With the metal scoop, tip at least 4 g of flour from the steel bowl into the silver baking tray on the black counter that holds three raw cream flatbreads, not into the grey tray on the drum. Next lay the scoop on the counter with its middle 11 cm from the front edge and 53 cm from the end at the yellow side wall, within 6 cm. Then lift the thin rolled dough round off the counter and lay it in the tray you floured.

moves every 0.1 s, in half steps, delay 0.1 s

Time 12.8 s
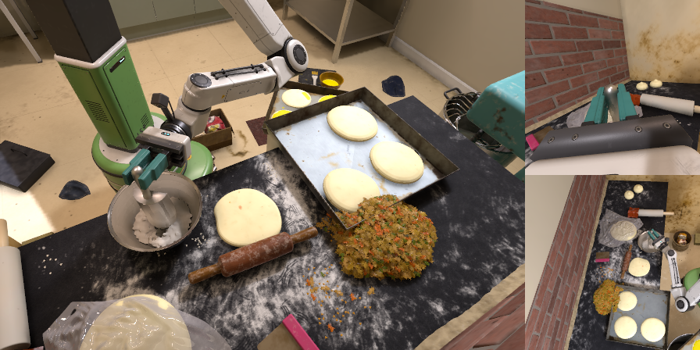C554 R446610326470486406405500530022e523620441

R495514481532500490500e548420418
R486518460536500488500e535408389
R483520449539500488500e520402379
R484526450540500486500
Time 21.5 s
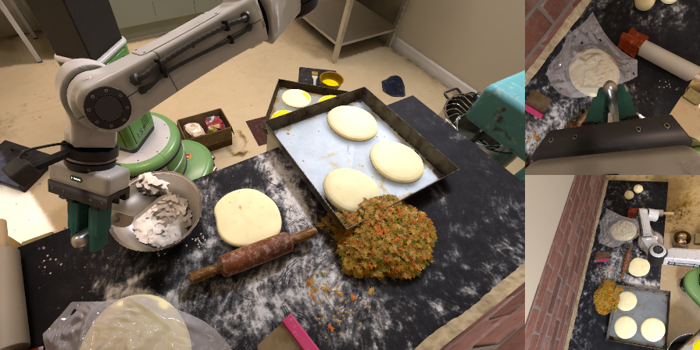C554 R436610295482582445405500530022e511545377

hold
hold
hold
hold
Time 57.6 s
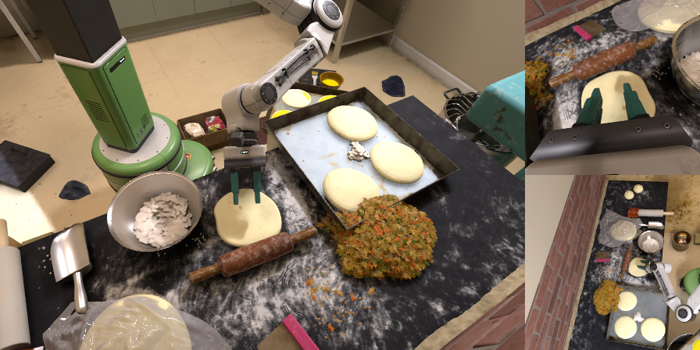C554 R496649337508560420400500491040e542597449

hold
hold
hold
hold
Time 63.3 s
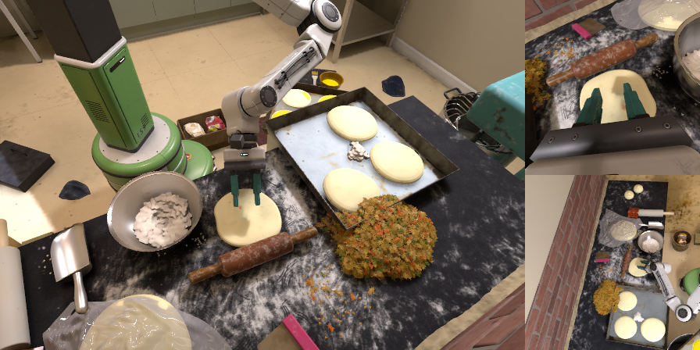C554 R497650337508560420400500490040e542597449

hold
hold
R502518494
R503534490
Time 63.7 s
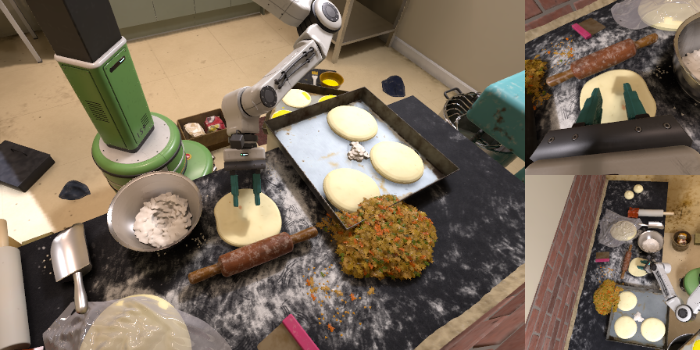C554 R497650337508560420400500490040e542597449

R503536490
R502528494
R501522498
R500518500
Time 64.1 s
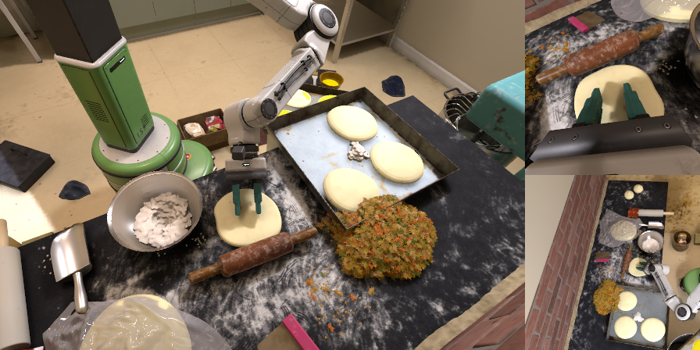C554 R497657335508560420400500491040e540600448

hold
hold
R500508500503500500490
R500508500503500500490
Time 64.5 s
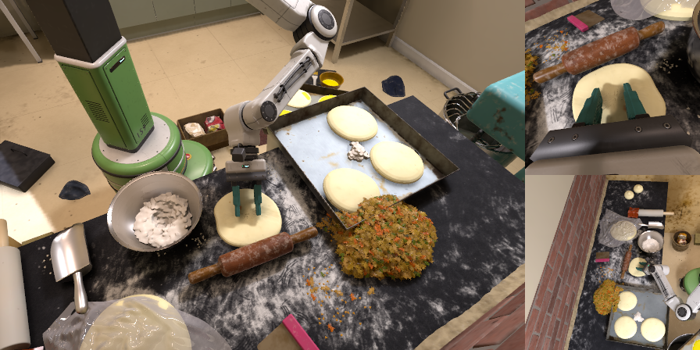C554 R497658335508560420400500491040e540600448

R502506501502500501490
hold
R502506501501500498490
R500506500501500498490
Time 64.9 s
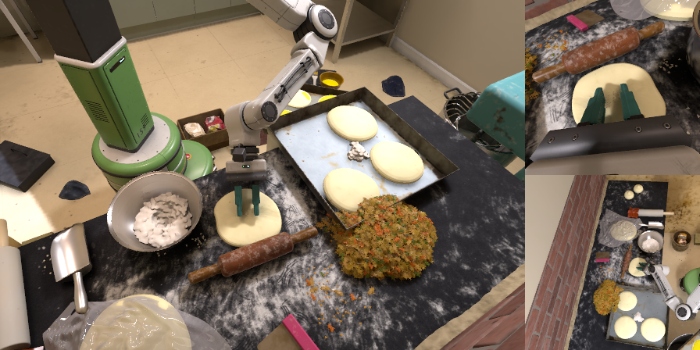C554 R497658335507560420400500491022e540600448

R500506500503500500490
R500506500503500500490
R502504501501500498493
R502504501500500500494
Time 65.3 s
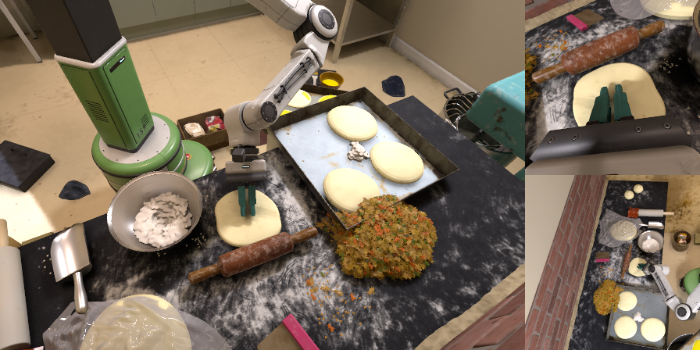C554 R497658335508560420400500491005e540600448

hold
hold
hold
hold
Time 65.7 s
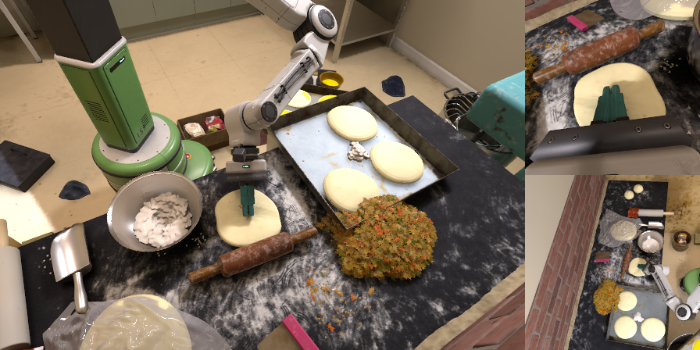C554 R498658335507559420400500491004e540600448

hold
hold
hold
R500504500503500500495
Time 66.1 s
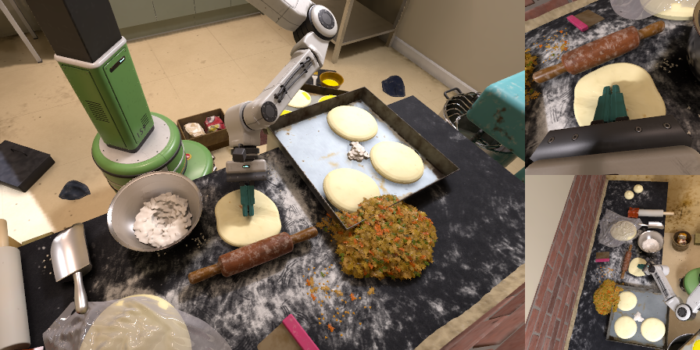C554 R498658335507559420400500491004e540600448

hold
hold
hold
hold
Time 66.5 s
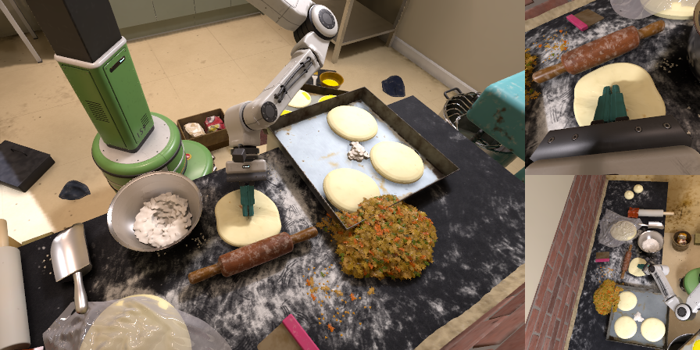C554 R497658335507560420400500491000e540600448

hold
hold
R500496500
R500480500e503496503
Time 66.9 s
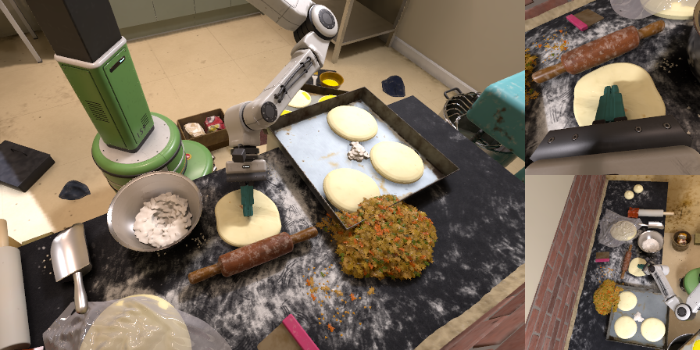C554 R497658335507560420400500491000e540600448

R500464500e506490502
R500454500e511480499
R499458502e513476497
R500468500e510482498
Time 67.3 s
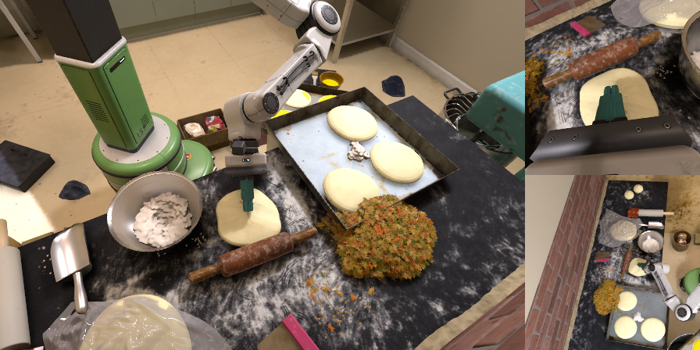C554 R497650335507560421400500491000e542596448

R500480500e506490499
R500490500e503496500
Re500498500
hold
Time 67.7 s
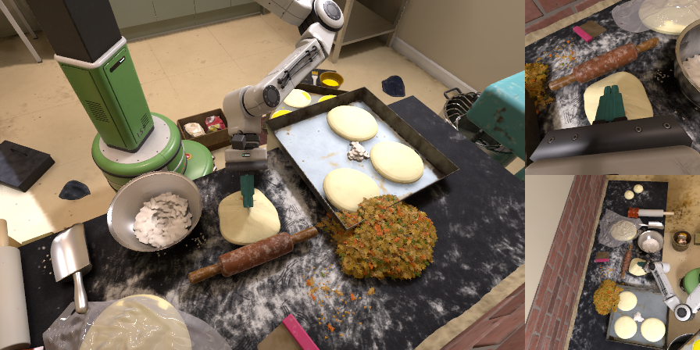C554 R497648335507561421400500491000e543595447

hold
hold
hold
hold
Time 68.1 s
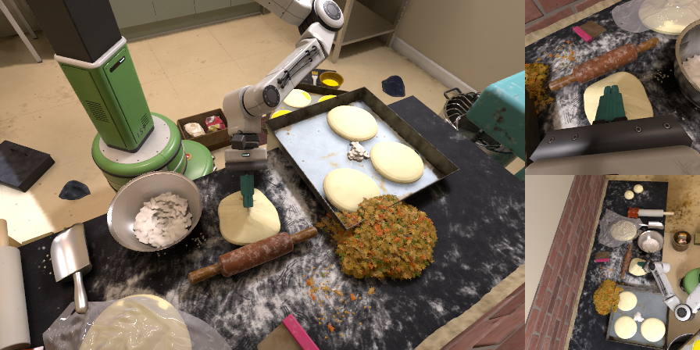C554 R497648335507560421400500491000e543595447

hold
hold
hold
hold
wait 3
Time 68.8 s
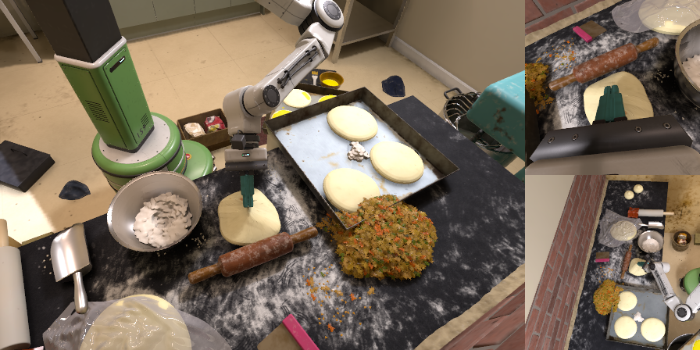C554 R497648335507560421400500491000e543595447

Re495512506
Re487526515
Re482536522
R500492500
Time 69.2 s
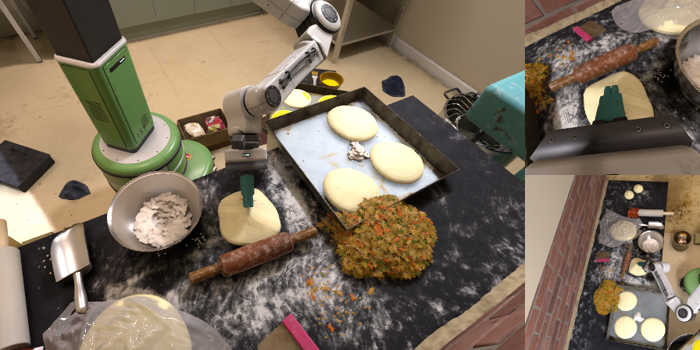C554 R497648335507560421400500491000e541600450

R500472500504500501500
R500444500510500501500
R498416499517500501500
R505400504522498502500
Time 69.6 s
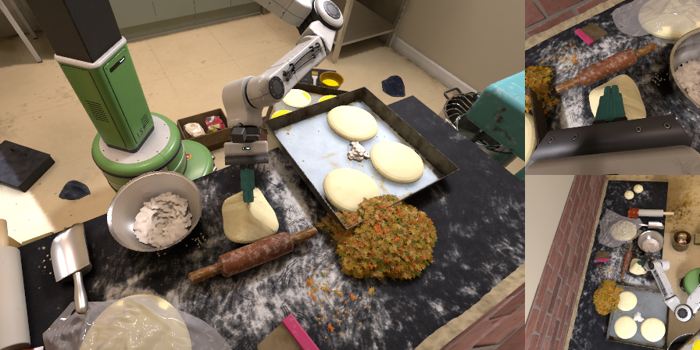C554 R498637335507566425400500491000e544591445

R519394521522496502500
R537408546519494503500
R562442575512490502500e523444576
R578476597504486501500e513474625
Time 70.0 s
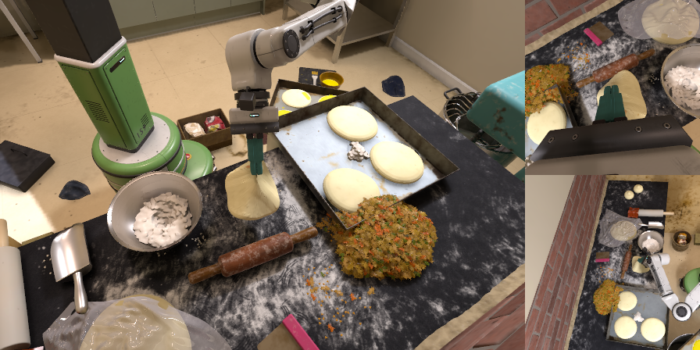C554 R505619344509575435401500486000e551574448

R588494607500484500500e497484644
R586498606500484500500e488482649
R586498606500486500500e474476647
R586498606500486500500e462472643
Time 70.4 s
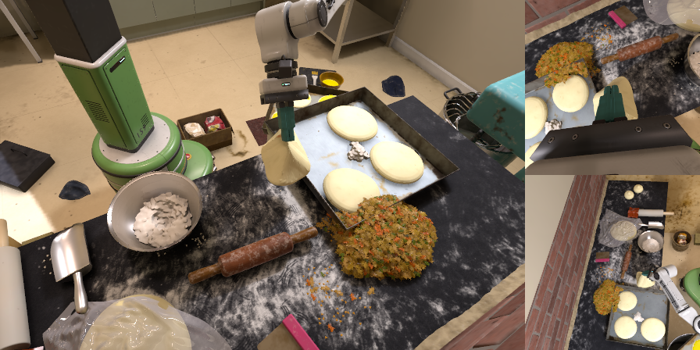C554 R523619367516575436403500475000e548570480

R588498607500484500500e451468637
R585506604500484500500e445468626
R575524594498486499500e440486609
R561548577496490499500e441514581
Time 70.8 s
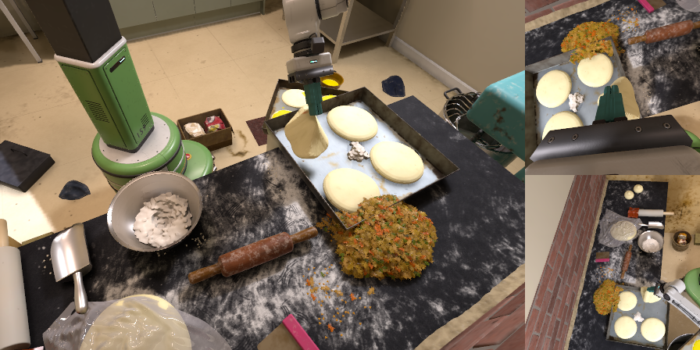C554 R541621388524575438406500465000e537565506

R537574546493494496500e455536551
R516592521491496495500e475542518
R503594505491498495500e492534501
R500586503491500498500e491538495
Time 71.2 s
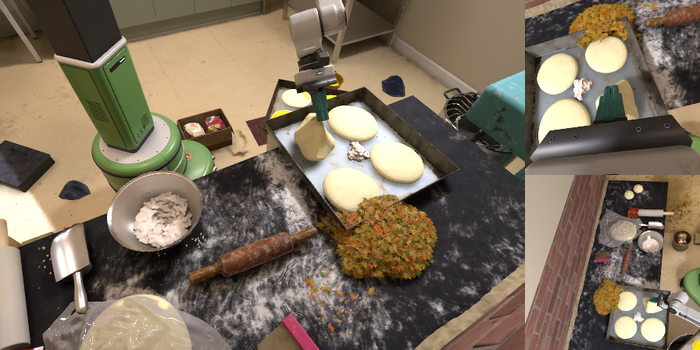C554 R546636395527571435408500462000e531571513

R499572502
R499560502498500499500
R498546499
R500532500
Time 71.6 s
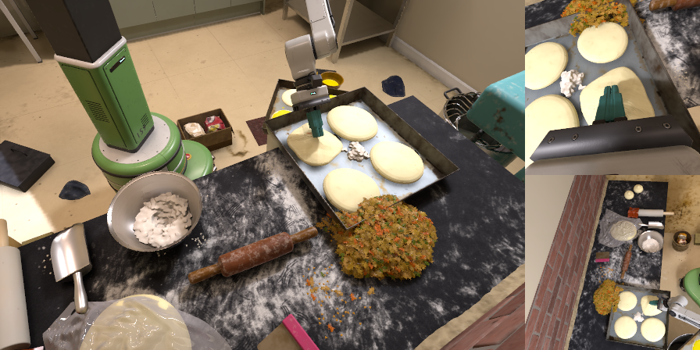C554 R546652395528568432408500462000e529580512

R500516500
hold
hold
hold
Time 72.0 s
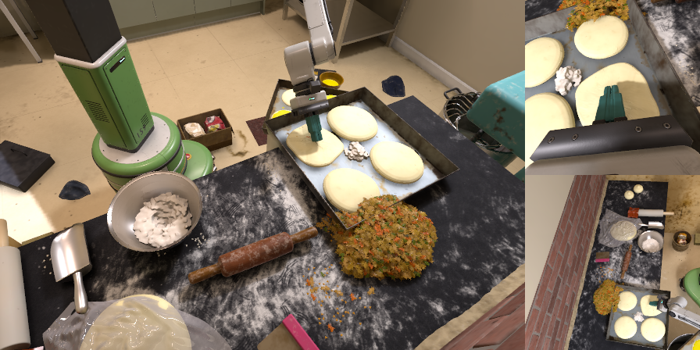C554 R546654395528568432408500462000e528582511

hold
hold
hold
R500500500
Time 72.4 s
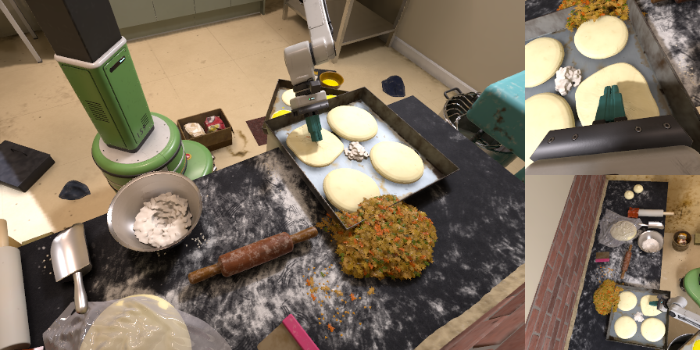C554 R546654395528568432408500462000e528582511

hold
hold
hold
hold
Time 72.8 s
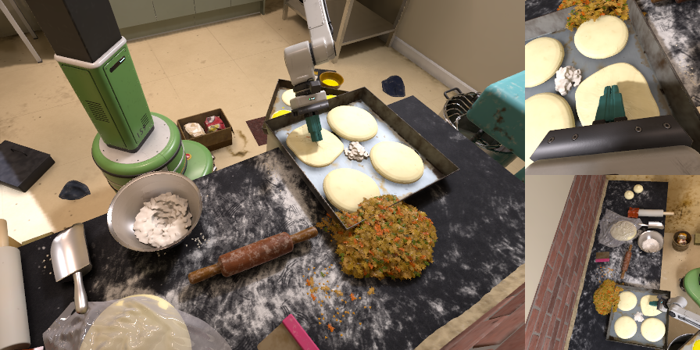C554 R546654395528568433408500462000e528582511

hold
hold
hold
hold
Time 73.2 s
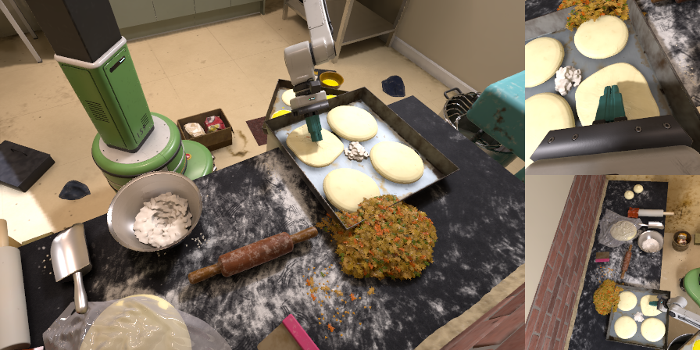C554 R546654395528568433408500462000e528582511

hold
hold
hold
hold
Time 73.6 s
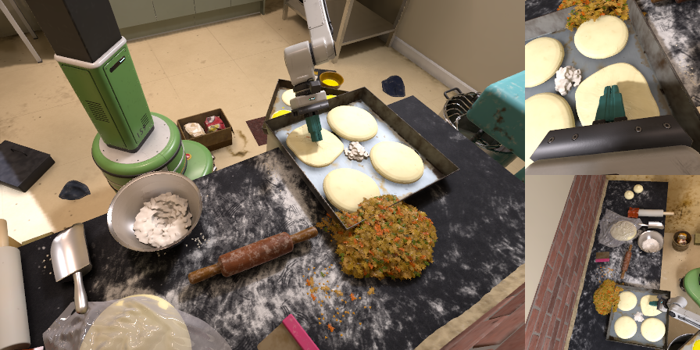C554 R546654395528568433408500462000e528582511

hold
hold
hold
hold
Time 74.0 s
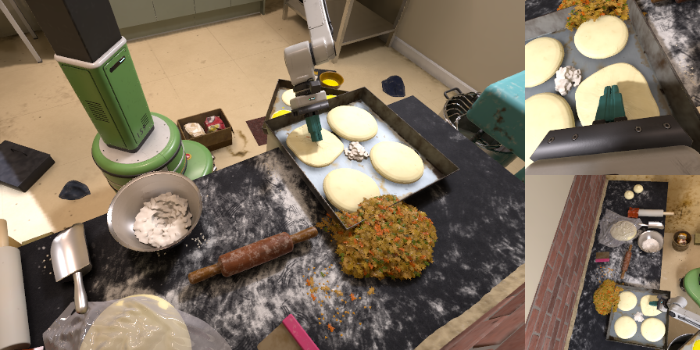C554 R546654395528568433408500462000e528582511

hold
hold
hold
hold
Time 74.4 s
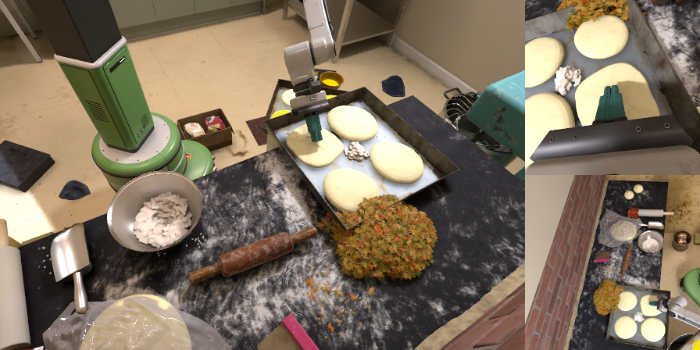C554 R546654395528568433408500462000e528582511

hold
hold
hold
hold
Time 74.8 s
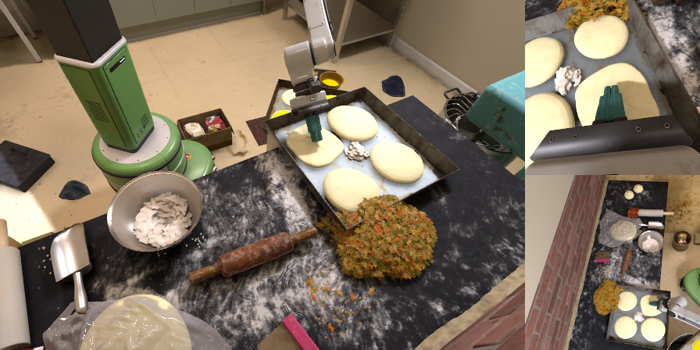C554 R546654395528568433408500462000e528582511

hold
hold
hold
hold
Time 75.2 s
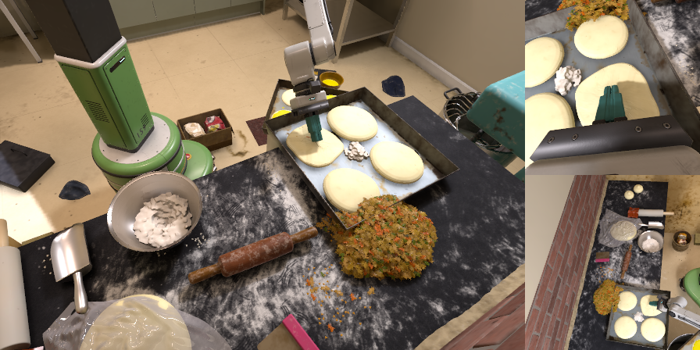C554 R546654395528568433408500462000e528582511

hold
hold
hold
hold
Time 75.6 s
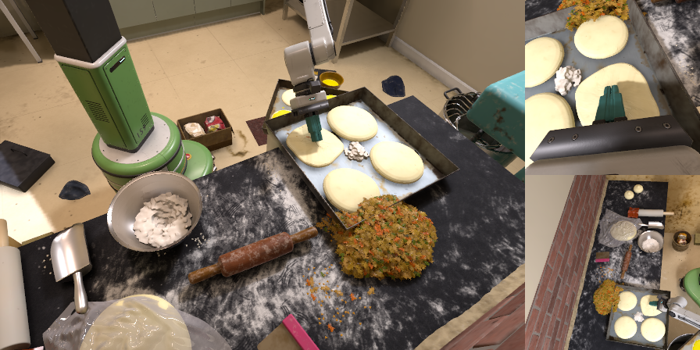C554 R546654395528568433408500462000e528582511

hold
hold
hold
hold
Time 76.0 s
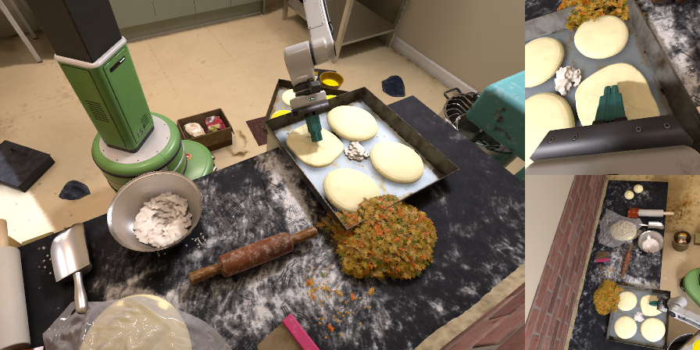C554 R546654395528568433408500462000e528582511

hold
hold
hold
hold
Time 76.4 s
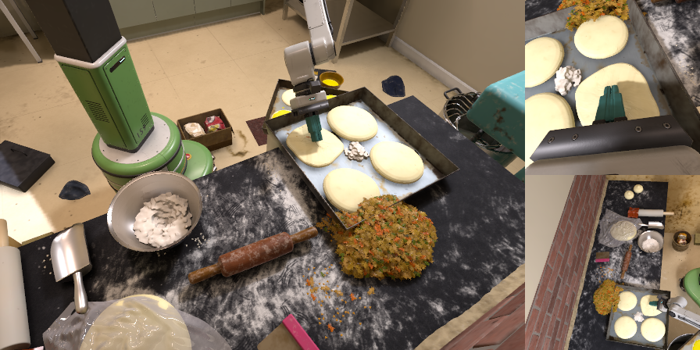C554 R546654395528568433408500462000e528582511

hold
hold
hold
hold
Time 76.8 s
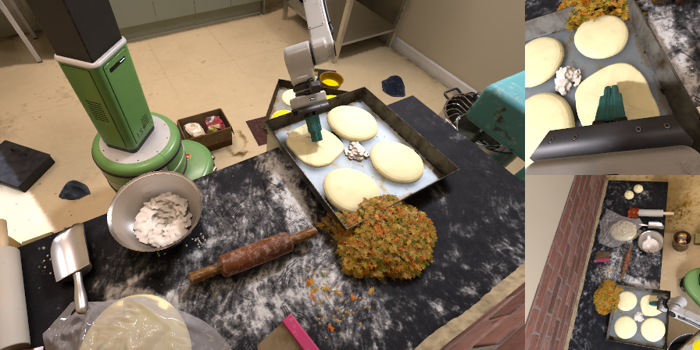C554 R546654395528568433408500462000e528582511

hold
hold
R500498500500500500535
hold
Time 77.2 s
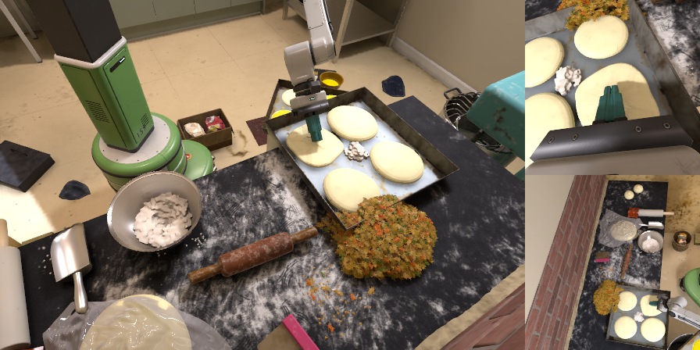C554 R546654395528568433408500462000e528582511

hold
R498500499
hold
hold
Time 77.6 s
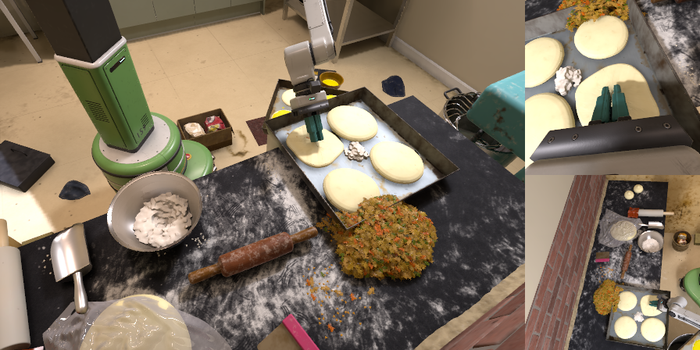C554 R546654395528568432408500462017e528582511

hold
hold
hold
hold
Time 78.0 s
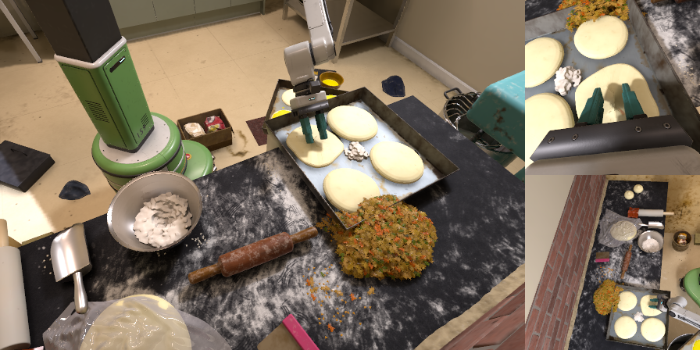C554 R546654395528568432408500462036e528582511

R500492503
R498474506
R495452512e497470519
R494434516498500499500
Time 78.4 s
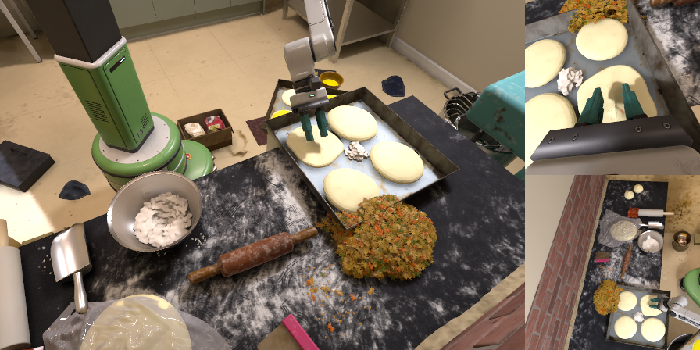C554 R546649396528568433408500462036e528578513

R492422519496500499500
R489414522491500498500
R491416524491500498500e473450542
R491424521493500496500e463476542
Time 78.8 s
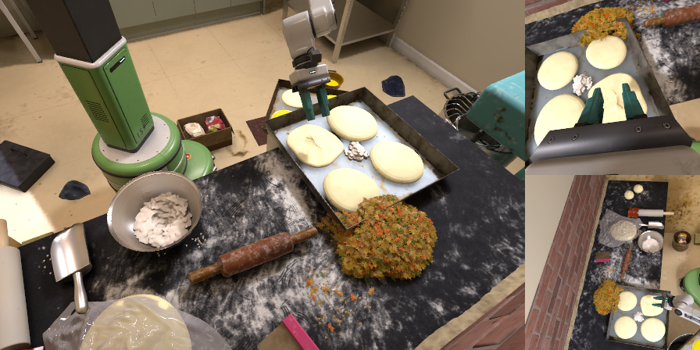C554 R544632401529565430408500462036e525567521

R492436516494500498500e461494538
R494454513494500498500e467500527
R496472507e480500517
R499488502e492502506
